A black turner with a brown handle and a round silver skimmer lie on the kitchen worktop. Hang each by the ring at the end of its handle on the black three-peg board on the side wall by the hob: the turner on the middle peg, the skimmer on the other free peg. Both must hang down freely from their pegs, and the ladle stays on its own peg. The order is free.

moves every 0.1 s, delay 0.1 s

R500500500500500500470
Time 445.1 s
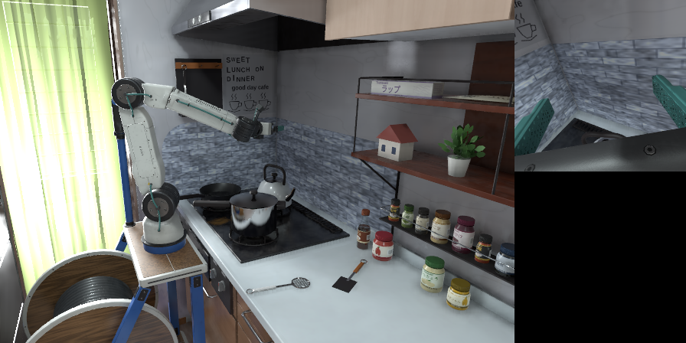C516 R511567641547511588588500453110

R501501498499500500500
R504503494498500501500
R509507487496501502500
R515512479494502503500
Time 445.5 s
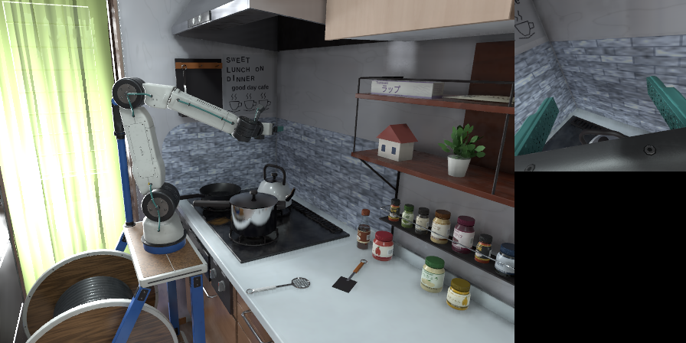C516 R512568639547513587588500453084

R520517470491502504500
R524520463489502505500
R526522459489503506500
R526522457489503506500
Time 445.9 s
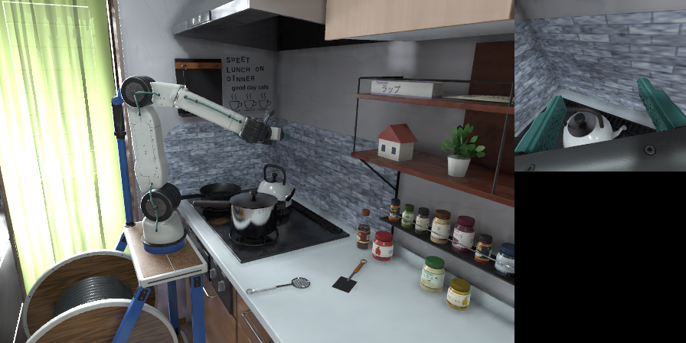C516 R521576625548528583587498450080

R525522456489503506500
R525522456490503505500
R524521456491502504500
R524521455492502504500
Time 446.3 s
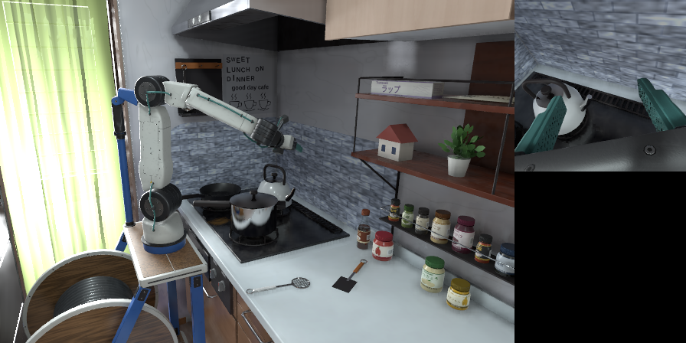C516 R532585605548544575585497447080

R523522455494502504500
R522522456495503503500
R521523457495503503500
R521524457496502502500
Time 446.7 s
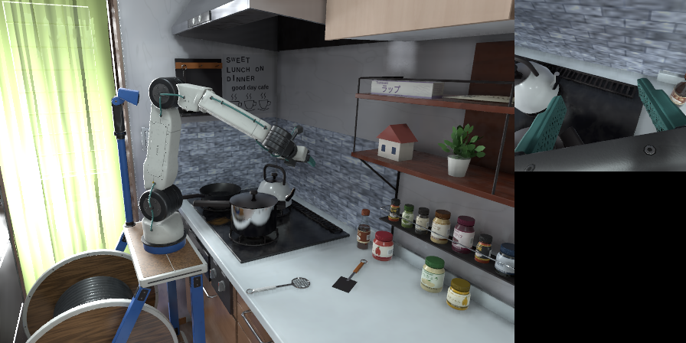C516 R542595585548554569583497444080

R521526457498502501500
R520528459498502501500
R519530460
R519531461499501501500
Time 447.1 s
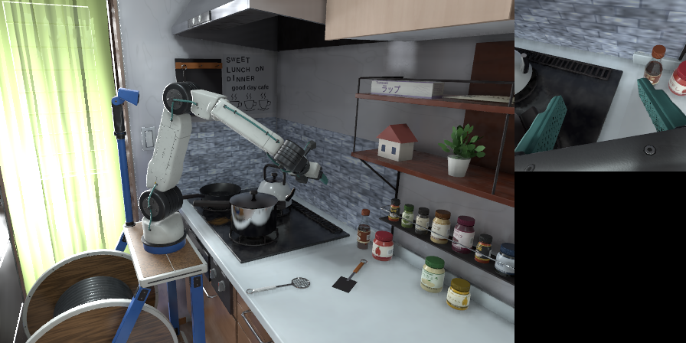C516 R552607567548557566582497443080

R518532462500502501500
R518534464
R518535465501501500500
R518536466
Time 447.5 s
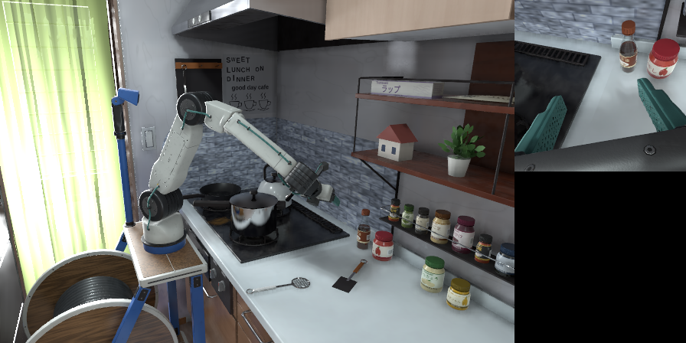C516 R561624548549557566581498442080

R518536467501501499500
R519538468502501499500
R519540471
R518541474502500500500
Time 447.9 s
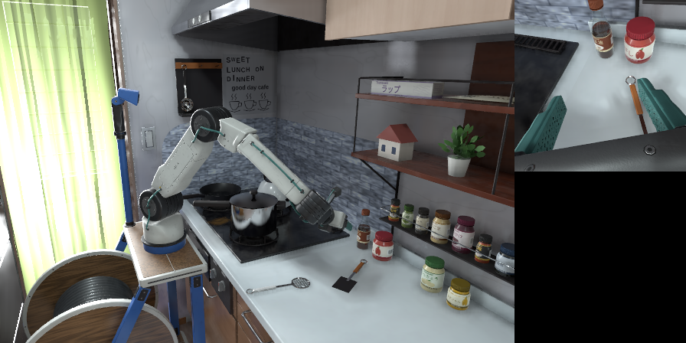C516 R569641534549555567581499441080

R518542477502500499500
R518544481502500499500
R516541489
R514536496
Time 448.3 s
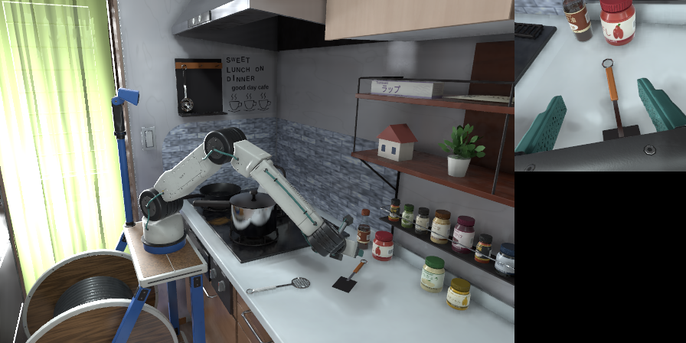C516 R576657526549553569581500442080

R510526501
R506517502
R503508502
hold
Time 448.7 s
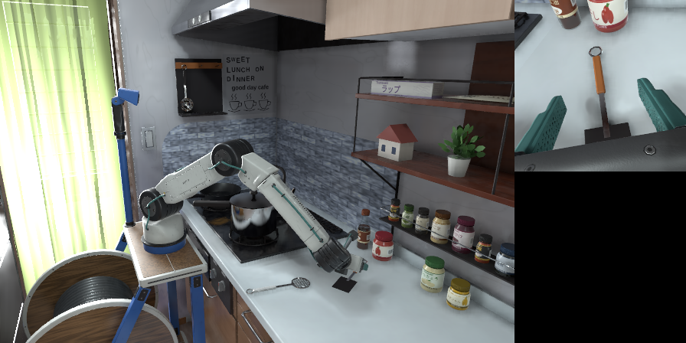C516 R580668526550553569581500441080

hold
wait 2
R502502504
R505505508
R509510515
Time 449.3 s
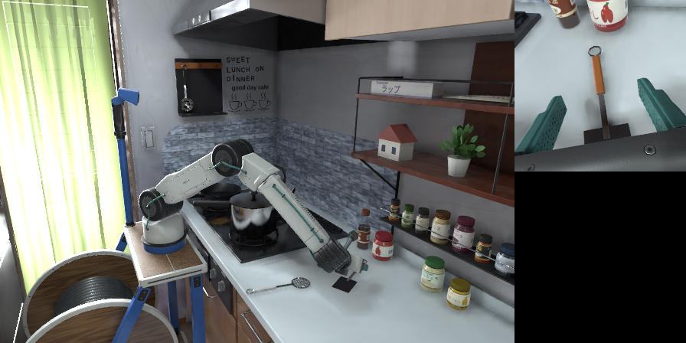C516 R581669528550553569581500441080

R511513519500500500466
R512515520
R510514518
R508512514
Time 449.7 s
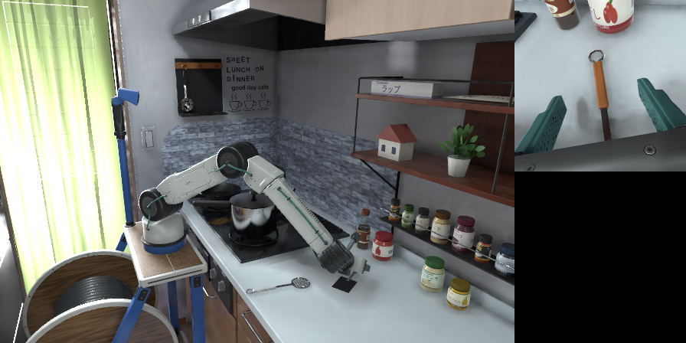C516 R585674535549553569581500442080

R506510510
R504508506
R503506504
hold
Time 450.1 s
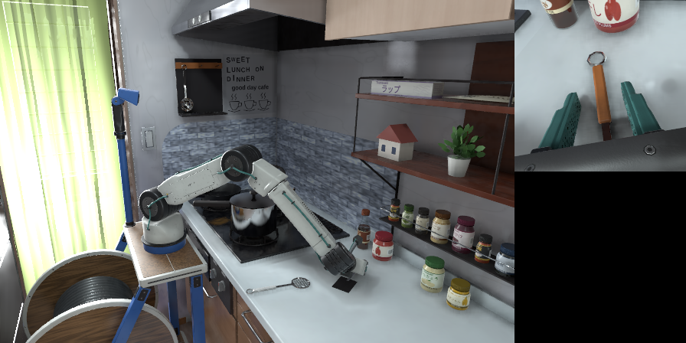C516 R588678539549553569581500441046

hold
R500500500
hold
R500500500500501500460
R500499500500501500460
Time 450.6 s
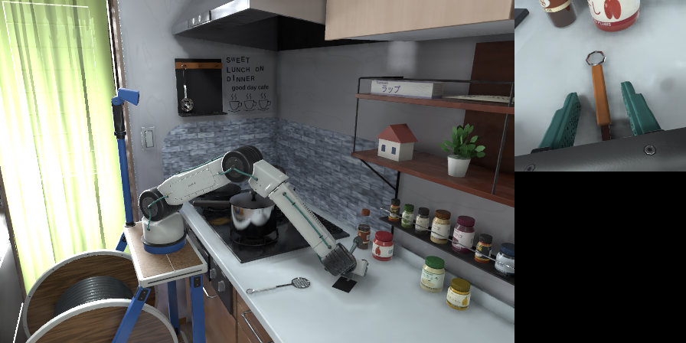C516 R588679540550553569581500441046

R500499501500500500460
hold
R500500500
R500500500500500500471
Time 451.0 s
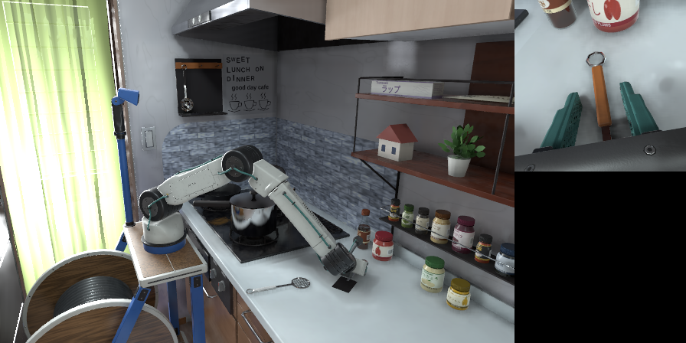C516 R588679540550553568581500441029

hold
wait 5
R500495500
R501488500
R500476500
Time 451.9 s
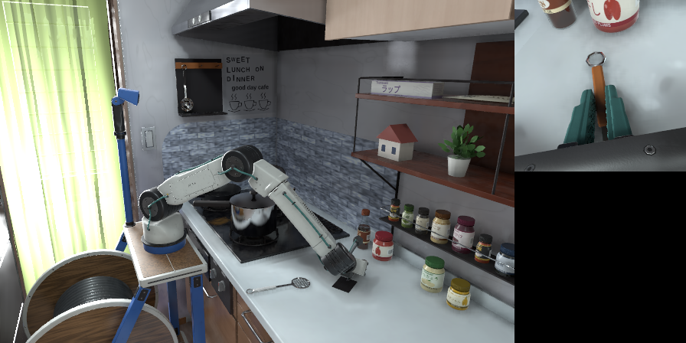C516 R589679540550553568581500441013

R496466500
R485459501499499500500
R474455503499498501500
R467455505499497501500
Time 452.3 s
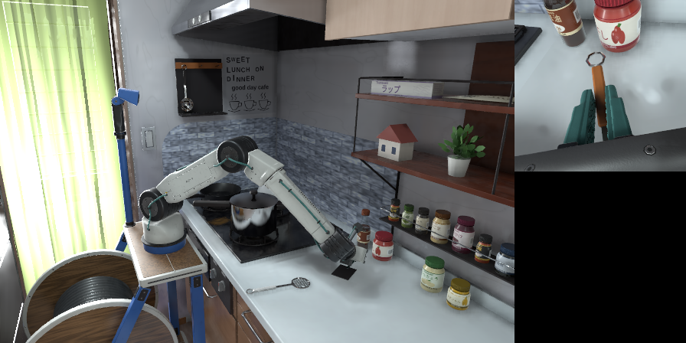C516 R586665540550553568581500441013

R464458507498497502500
R463460509498497502500
R462460511498496502500
R462460513499496502500
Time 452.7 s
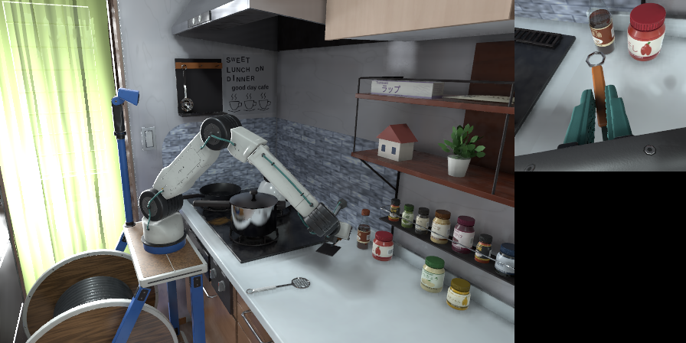C516 R571646543546556569583500444013

R463460516499496501500
R466460519499496501500
R469459522499496501500
R472459526499496501500
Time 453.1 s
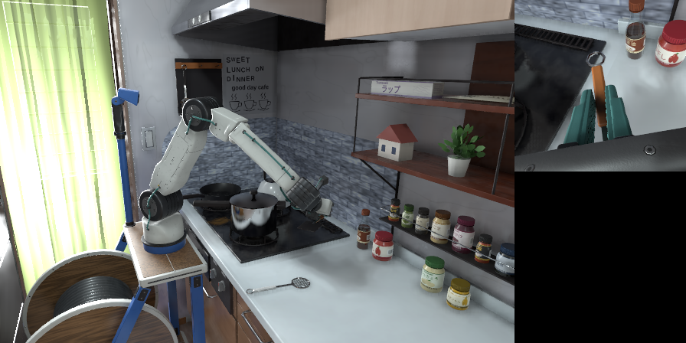C516 R555628550542558570586500448013

R475458529499496501500
R477459531500496501500
R478460533500496500500
R479461536500496500500
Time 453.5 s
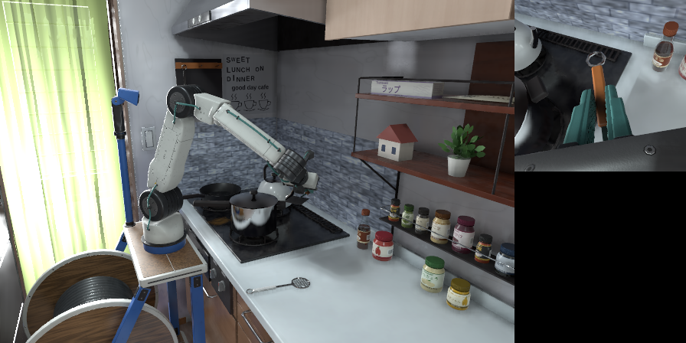C516 R543610562537560571588501453013

R480463538501496501500
R480466540501495501500
R479469542501494501500
R479472544502494501500
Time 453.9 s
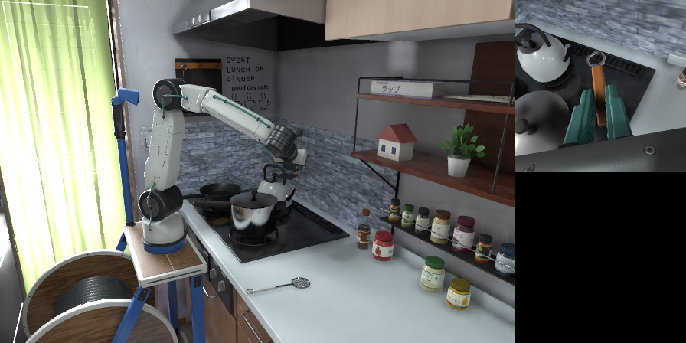C516 R534594579532560574591501459013

R479474545503494501500
R478475546504494501500
R477477547504493501500
R476478548505493501500
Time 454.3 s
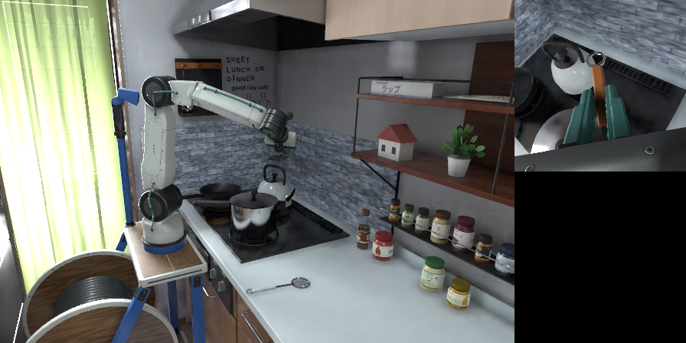C516 R524582599525557578594504467013

R476478548507493501500
R476479547508493501500
R476480548510492501500
R474480548511492501500
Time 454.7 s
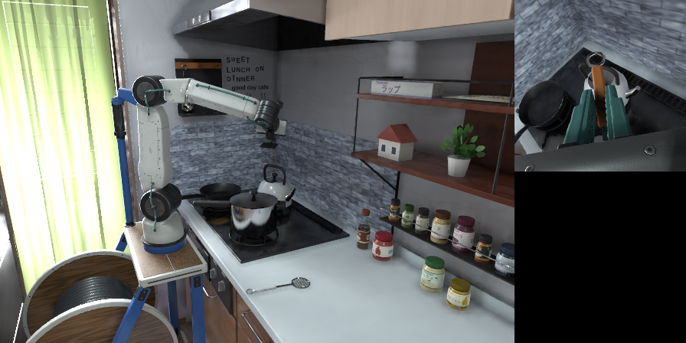C516 R514573621515550585597508478013

R473479548512492501500
R472478547514493501500
R473479547516493501500
R472479546517492501500
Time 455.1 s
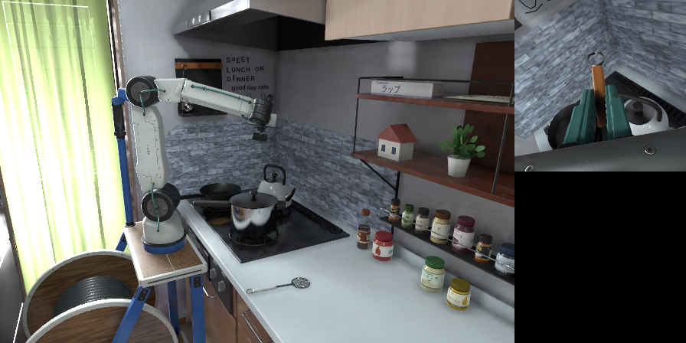C516 R501564642504534594599512491013

R472479545518492501500
R472479542518493501500
R472479539518493502500
R472479537519494502500
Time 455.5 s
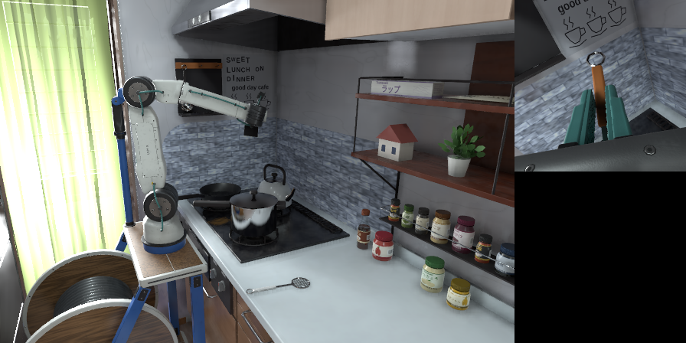C516 R489554662492509599599514506013

R473480536519494502500
R474480534519494502500
R474481532519494503500
R473480531519495503500
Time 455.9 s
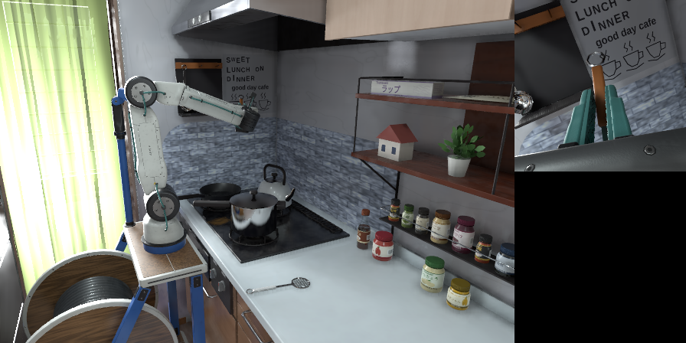C516 R476545678483481597597514520013

R473481530518495503500
R473482528518495502500
R473481527519495502500
R473481527519495503500
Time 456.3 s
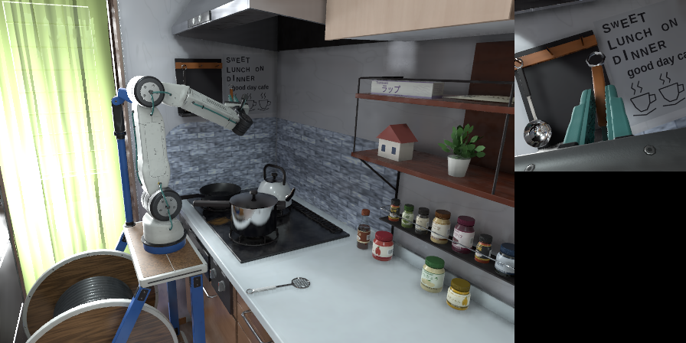C516 R464537691477454586594511531013

R472482526518496504500
R472483524518496504500
R473483523518496503500
R476485520516496503500
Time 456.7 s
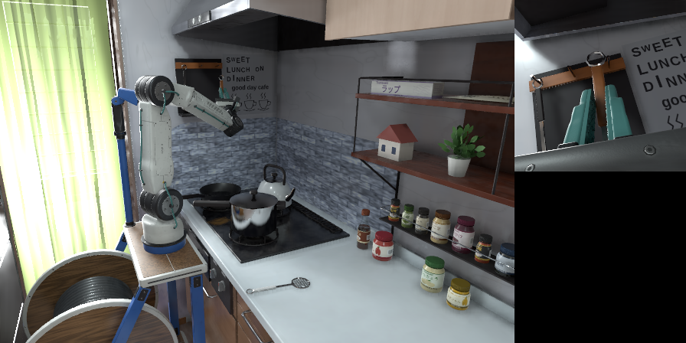C516 R451528703475431568592506540013

R479488516513497503500
R486492510509499502500
R492496506505499501500
R496498502
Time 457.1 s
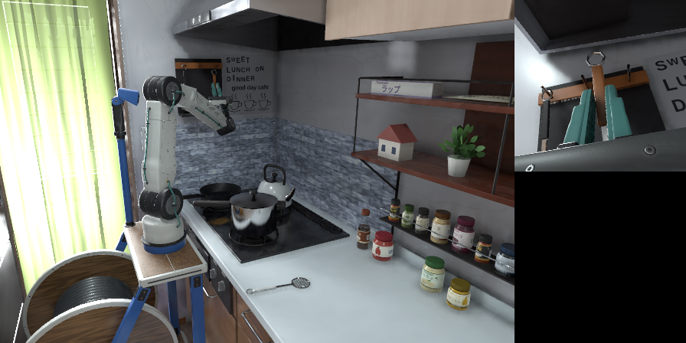C516 R442523710476418551590501544013

hold
hold
hold
R496497502
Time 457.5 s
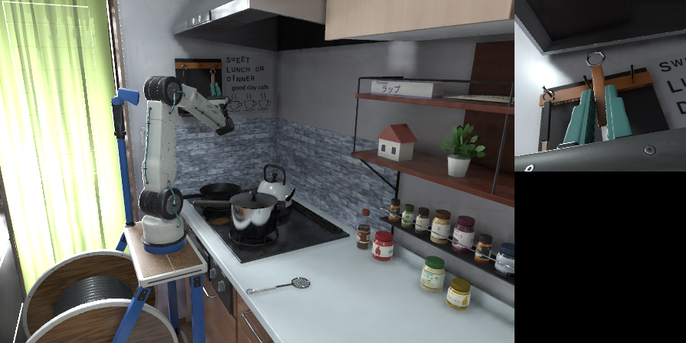C516 R441523711476417550589500545013

R490493504
R481488508501500500500
R476485511
R476487514
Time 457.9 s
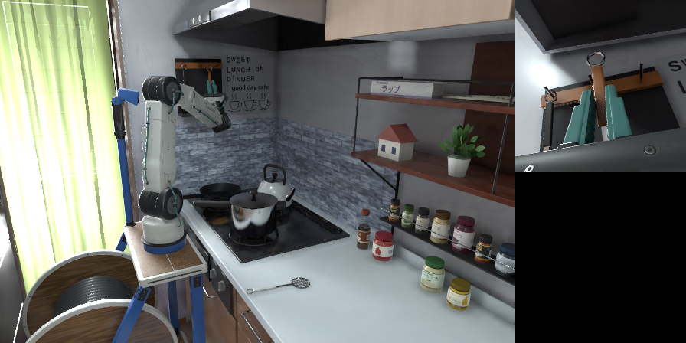C516 R435519714476416549589500545013

R480490515
R485495516
R490498515
R493500513
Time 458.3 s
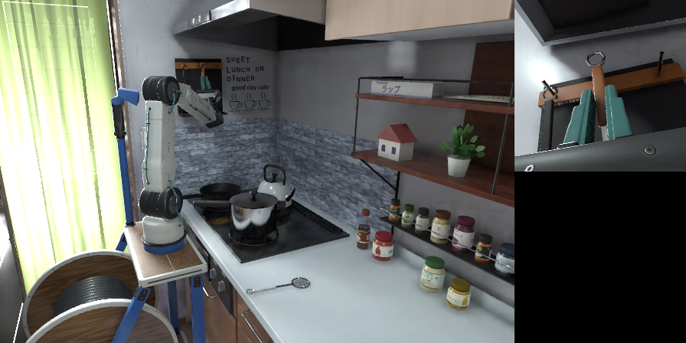C516 R427515721476416549589500545013

R494500512
R495501511
R495502510
R495502508
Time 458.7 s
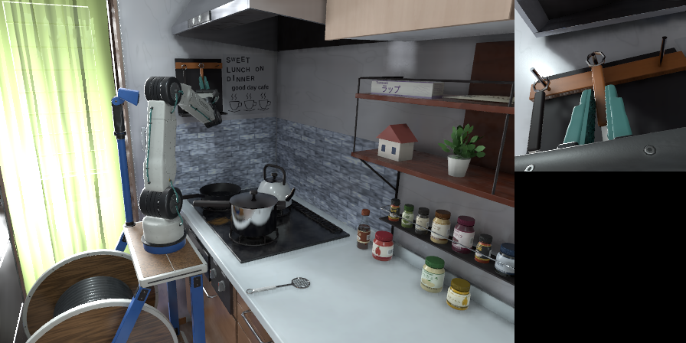C516 R425516726476416549590500545013

R496503507
R498504505
R499504504
R499504502
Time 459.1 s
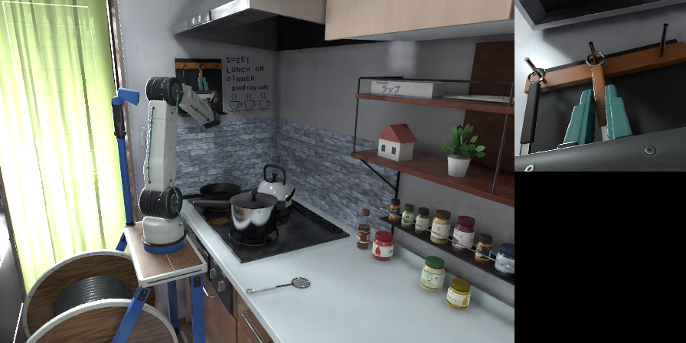C516 R424517728476416549589500545013

R499504500
R500503500
hold
hold
R500500500500500500500
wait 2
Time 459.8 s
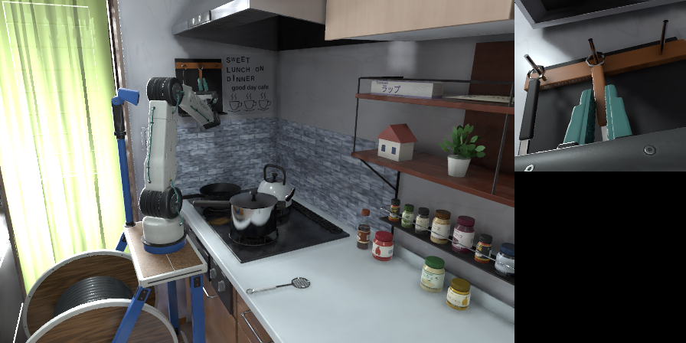C516 R423518729475416549589500545013

hold
R500500500500500500529
hold
hold
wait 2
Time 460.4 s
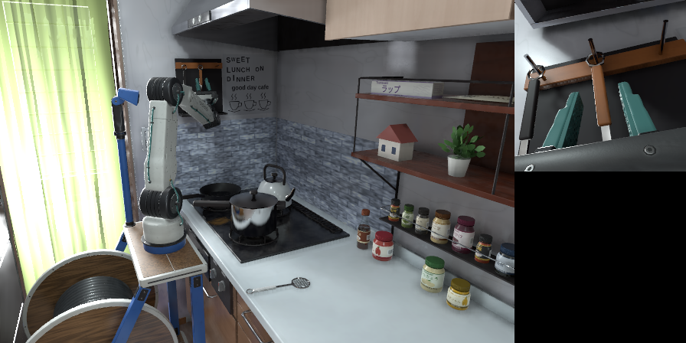C516 R423518729475416549589500545042

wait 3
R502502495
R505504488
R511504479499501500500
R516505471498501500500
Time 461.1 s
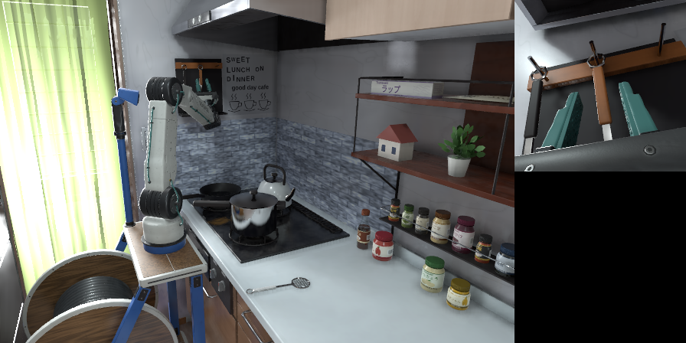C516 R424519726476416549589500545042

R523509465494501499500
R528514462490502499538
R531517461487503500500
R532520462485503500500
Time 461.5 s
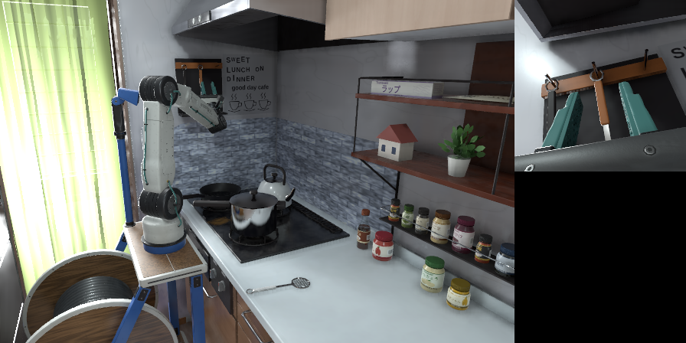C516 R434523712476421557590503542042

R533522462484504500500
R532524463483505500500
R531524463482505501500
R531524463482506501500
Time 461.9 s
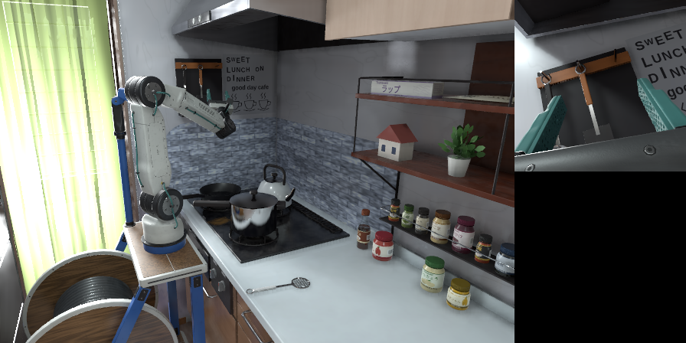C516 R450534693481440578593514534080

R530525463482506501500
R530525463482506501500
R529525463482507501500
R528525462482507502500
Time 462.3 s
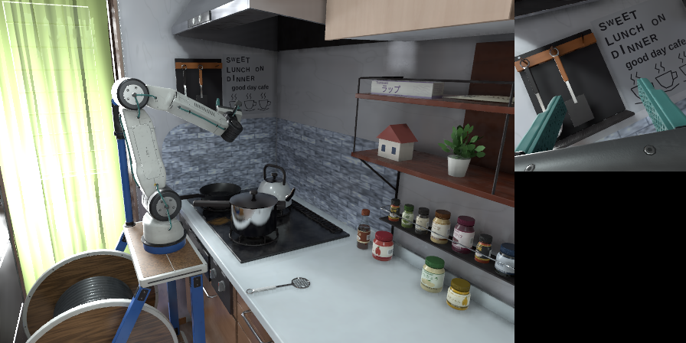C516 R462544678488461591595522522080

R527525461482507502500
R526525460482508502500
R525524458482508502500
R525524457483508502500
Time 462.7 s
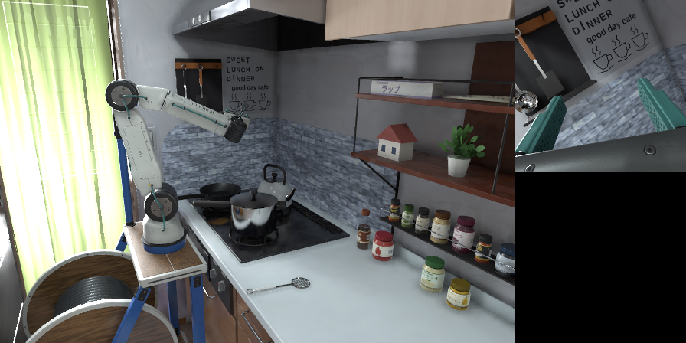C516 R474556660500487599596528504080

R525524455483508502500
R523524454483508503500
R522523453484508503500
R521523452484508503500
